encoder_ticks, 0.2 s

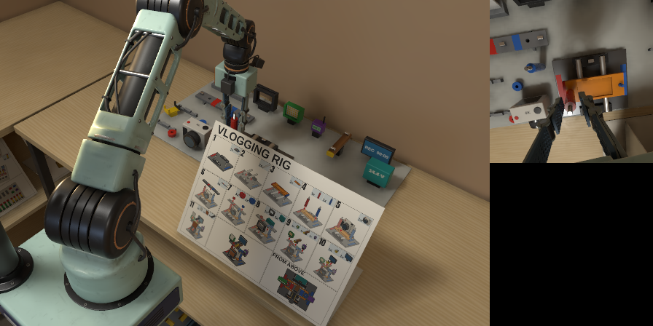R joints -20 51 -5 75 5 54 -172, 606 177 113, 0 0 -100, 11 -99 0, 34. Torso joints 420. Base. Camera -199 -425 912, 60 41 -69, 61 -79 5
1819,2630,1992,2906,2100,2659,88,34,420,0,0,2048

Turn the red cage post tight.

1956,2642,2223,2906,1877,2672,85,34,420,0,0,2048
